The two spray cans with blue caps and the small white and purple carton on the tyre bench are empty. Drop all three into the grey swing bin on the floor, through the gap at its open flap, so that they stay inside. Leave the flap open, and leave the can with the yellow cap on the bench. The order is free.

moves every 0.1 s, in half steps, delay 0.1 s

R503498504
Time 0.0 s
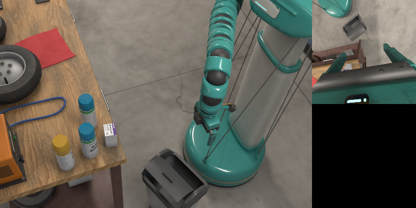C555 R557813443500600500536500407110e568751496

R489498504498496502500
R465500511497490507500e468504514
R440502517494484511500e450506526
R423502521492478514500
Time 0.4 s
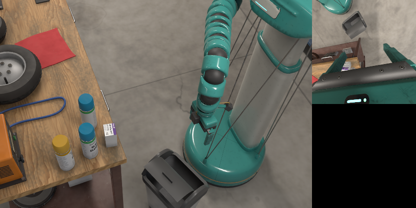C555 R550813444495600498543500409110e562752499

R409500523491474516500
R399496523489472518500
R392492523487470519500
R390490523487470517500
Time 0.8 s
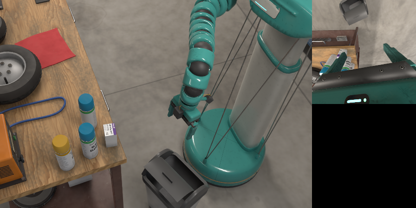C555 R529813448484598489560501420110e549758509

R390484523485468515500
R391482529485468515500
R395484536486468513500
R400486541488466510500
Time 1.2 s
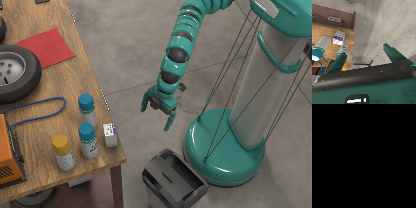C555 R505810454478594474577500436110e534763522

R403486549489466508500
R409486556489466506500
R414488561491466504500
R419500568491468504500e429510585
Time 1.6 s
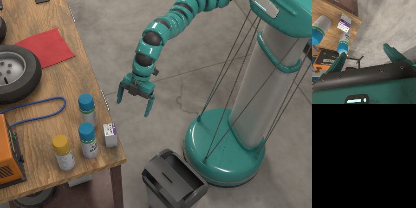C555 R483807467483591461592500460110e519768536

R424506573487474505500
R430514581485478505500
R436524579483482505500
R440534579479486506500
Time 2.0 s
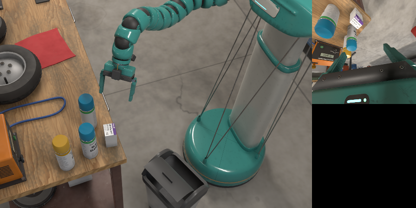C555 R469810482486586450597500474110e509777554

R444538578477490506500
R448544579474492505500e486588578
R447546577474494505500e485576584
R449548577472496505500e487576582
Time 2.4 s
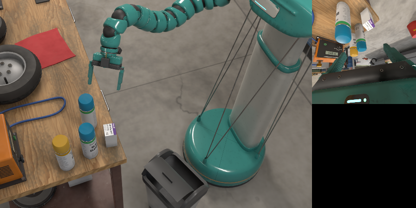C555 R455820501486573433598500480110e505795570

R453548572471496506500
R450546560467496506500
R452540546467494506500
R466530525474496505500
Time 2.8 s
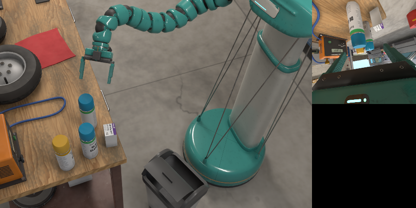C555 R444829513487555417599500484110e502811586

R481516506482498503500
R495504495
hold
R504500499
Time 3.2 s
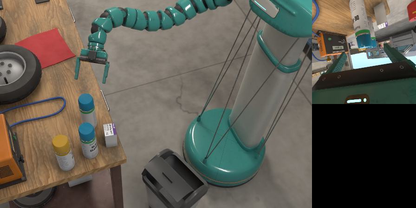C555 R443831513487550415599500485110e500814590

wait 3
R506498497
R507498497
hold
hold
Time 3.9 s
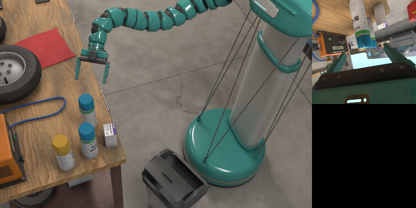C555 R443831513487550415599500485110e500814589

hold
R500508478
R495522452
R492540424
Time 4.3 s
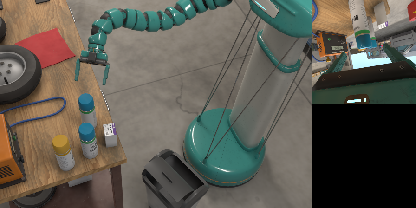C555 R442834506487550414599500485110e499813588

R486544413
R487542421
R490532435
R493524451
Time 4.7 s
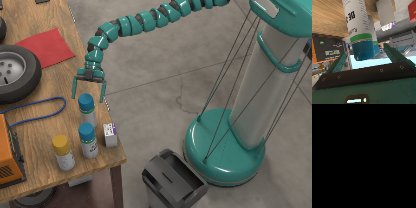C555 R440843491488550414599499485110e494809579

R495516462500502502500
R498506478
R500502492
hold
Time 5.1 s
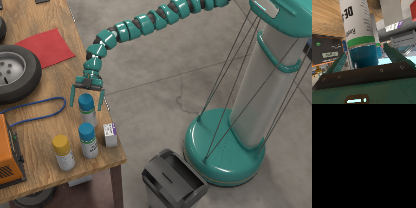C555 R438845487487550414599500485110e493809574

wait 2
R504498499500500500460
R504498499500500500460
R504498499500500500460
hold
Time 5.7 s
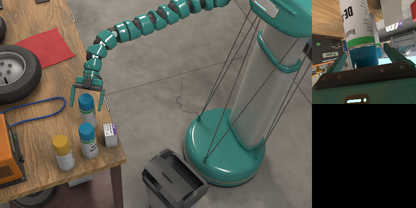C555 R438845486487550414599500485105e493809574

R504498499500500500460
R504498499500500500460
R504498499500500500490
R504498499500500500490
R504486501500500500490
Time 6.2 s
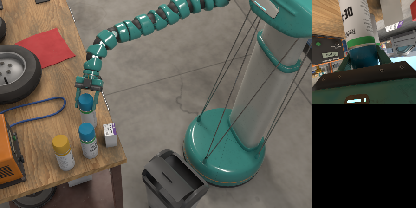C555 R439845486487550414599500485064e493809574

R505462507
R509430513e496454521
R516404517500498502500
R532390516500496502500
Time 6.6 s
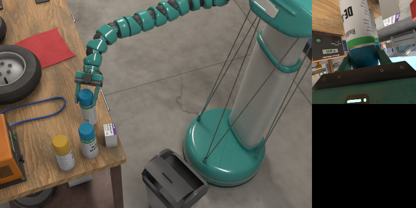C555 R440834489487550415599500485064e493801578

R547390511500494500500
R564400502498494500500
R577412489498492500500e533480502
R588426471498490500500e543512469
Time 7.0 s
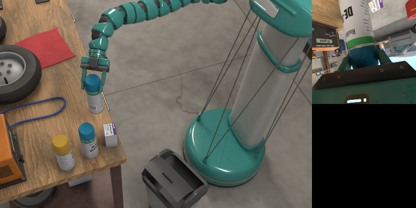C555 R454811489491550414599500489064e499791582

R590442450498490500500e550536433
R589464434498492502500e560546409
R589484424498494500500e560546399
R589502422500492500500e560548397
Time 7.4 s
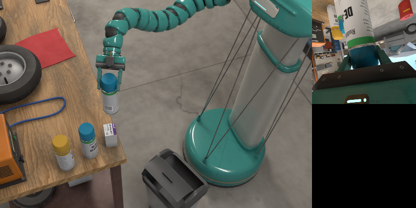C555 R470805479495550413600500494064e511799566

R591518424500492500500e563552403
R593536433500492502500e572550419
R597554451500492500500e583558435
R596562470500490500500e588562451
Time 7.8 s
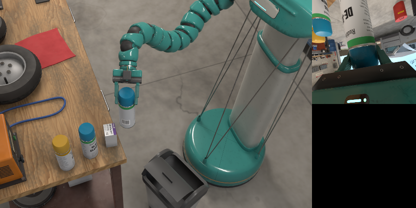C555 R489811466500550413600500500064e527810549

R592574482500490500500e591564462
R589582495502490500500
R585584506500492500500
R580588513500492502500
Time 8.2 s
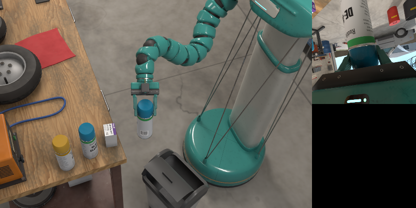C555 R507827466505549413600500505064e546823543

R577592520502492502500
R574590525502492500500
R572590527502492500500
R569592532500492500500
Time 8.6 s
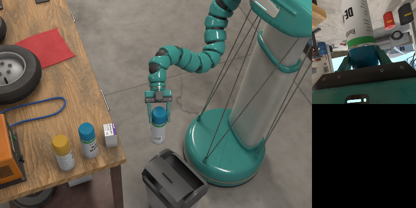C555 R523849472509550414599500511064e562837546

R566594534500492500500
R562594535500492500500e559556532
R560594537502492500500e557552534
R554594539502494500500e550552537
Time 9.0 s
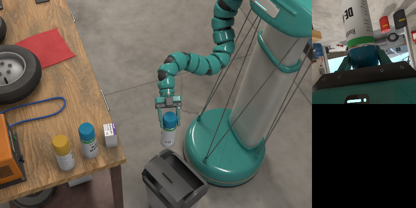C555 R533866479513549414599500515064e574850553

R551594541502494500500e547552542
R547596544e543550543
R541596545500496500500e539548544
R539596545502496500500
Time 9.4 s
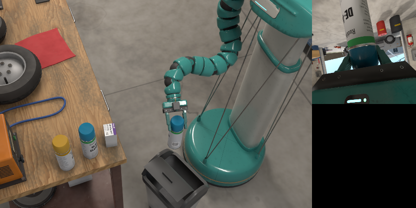C555 R543887488516549414598500518064e584861562

R535592546502496502500
R531582543502496500500
R522560532
R512534520
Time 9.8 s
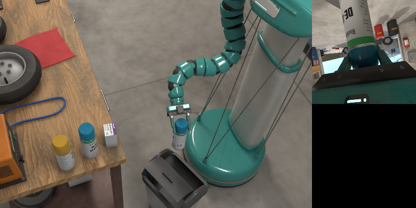C555 R549904496518549415598500521064e589869570

R506514509
hold
hold
hold
hold
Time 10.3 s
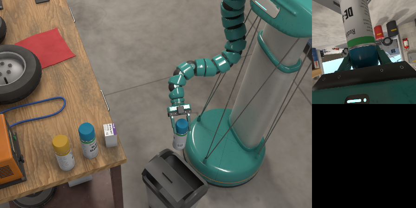C555 R549906497518550415598500521064e589870571

hold
R500496500
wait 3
R502502500
R502514502e500514498
R502528502e500530498
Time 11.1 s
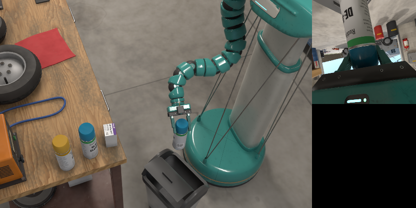C555 R549907497518550415598500521064e589871571

R502542500e500542498
R502550500e498546500
R502546500e498544502
R502540500e498540500
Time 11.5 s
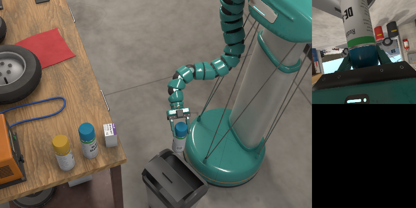C555 R549917497518550415598500521064e589881571

R502536500e500538500
R502536502e500538500
R502534502e500538500
R502536500e500540500
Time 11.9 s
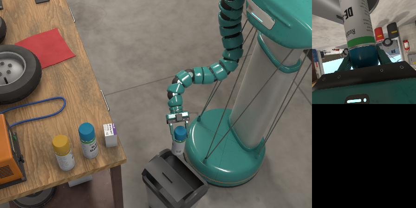C555 R549925497518550415598500521064e589889571

R502538500e500540498
R502532500e502538498
R502518500e502526498
hold
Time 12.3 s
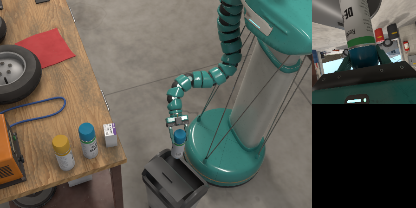C555 R549933497518550415598500521064e589896571

hold
hold
hold
hold
R500518502
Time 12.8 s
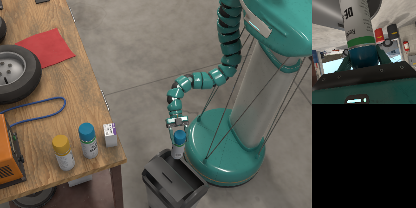C555 R549933497518550415598500521064e589896571

R500540502
R500562502
R498576502
R496582503502500502500
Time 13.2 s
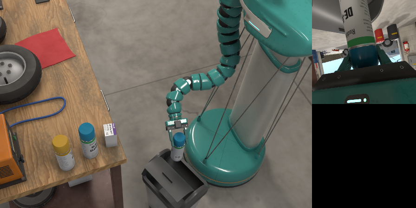C555 R549943497518549415598500521064e586902574

R499582504
R501582504
R501582506
R501572506
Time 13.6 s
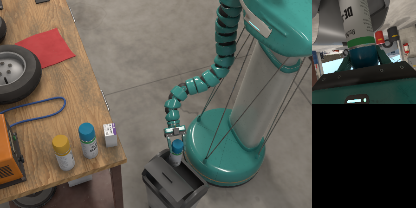C555 R548961497518549415598500521064e581908577

R497562507
R501548504
R503536504
R500518502
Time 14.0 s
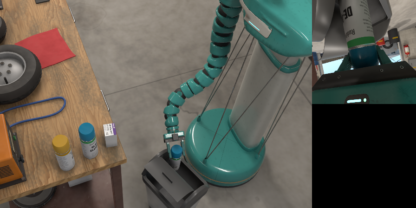C555 R548974498518549415598500521064e575911579

hold
hold
hold
hold
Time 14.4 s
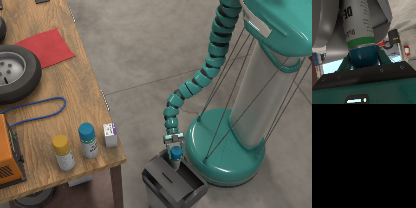C555 R548975498518550415598500521064e574911579

R502498500500500500526
hold
hold
hold
hold
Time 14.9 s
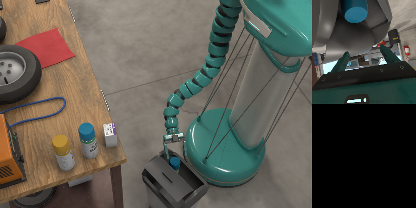C555 R548975498518550415598500521090e575911579

hold
hold
hold
R497478494500500500520
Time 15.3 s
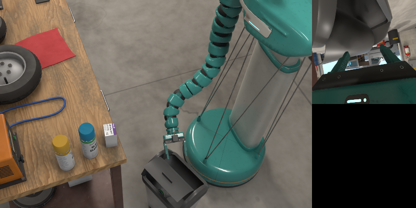C555 R548975498518550415598500521090e575911579

R491452487500502500500
R486424480
R479406474498504500500
R474398472498506500500
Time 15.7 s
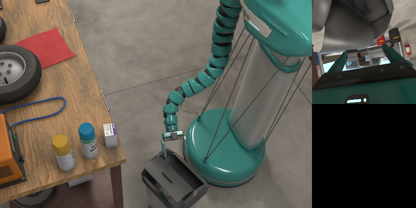C555 R544958494516550415598500519110e579907575

R472396473e509458464
R468394471498506498500
R466394472498506498500
R465394474498506500500
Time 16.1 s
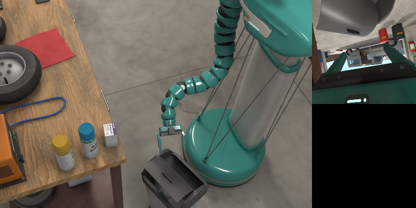C555 R538938489513550414599500515110e579898568

R465394474500504500500
R461394475500506500500
R463396475498506498500
R463396477498506498500
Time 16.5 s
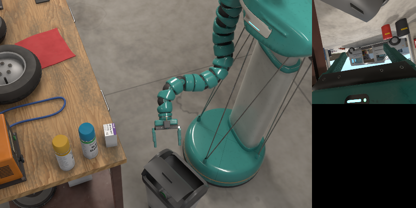C555 R530917485509550414599500510110e575888561

R461396477498506500500
R457398480500506500500
R456398484500506500500e461442469
R452396485498508500500e459440469
